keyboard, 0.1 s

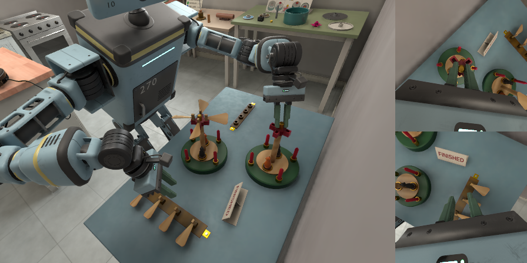R -129 518 304, 42 91 2, 6 0 -100, 30. L 223 467 485, -3 88 -47, -100 0 6, 15. Base. Camera 700, -7 70 71, 99 10 0

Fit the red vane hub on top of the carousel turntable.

L> f5 x15
